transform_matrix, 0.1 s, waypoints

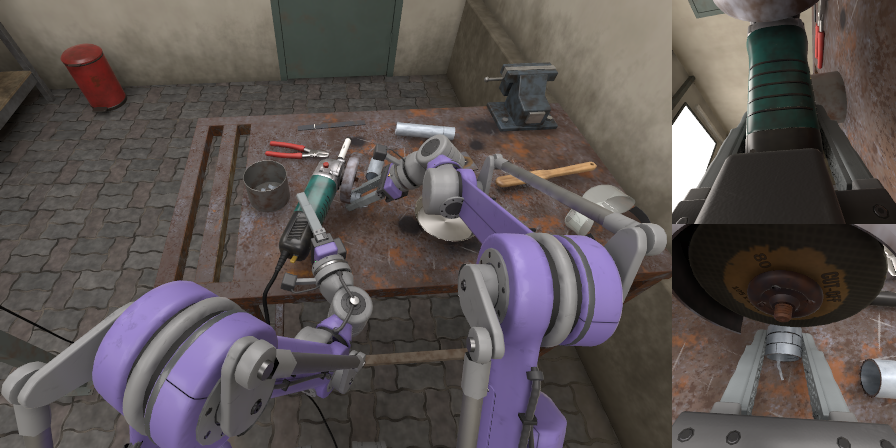R 581 -85 19, 22 66 -72, 94 -34 -2, 35. L 494 33 96, 95 32 3, 1 6 -100, 59. Camera 32 -5 665, 59 -4 -80, -7 -100 0
right matrix: 0.258 0.940 0.223 0.581 0.669 -0.340 0.661 -0.085 0.697 -0.022 -0.717 0.019; gripper: 0.035
left matrix: 0.324 0.008 0.946 0.494 -0.945 0.059 0.323 0.033 -0.053 -0.998 0.027 0.096; gripper: 0.059

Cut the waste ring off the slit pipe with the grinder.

right matrix: 0.248 0.940 0.234 0.581 0.677 -0.341 0.652 -0.084 0.693 -0.003 -0.721 0.016; gripper: 0.025
left matrix: 0.331 0.020 0.943 0.494 -0.943 0.044 0.330 0.033 -0.035 -0.999 0.034 0.100; gripper: 0.050
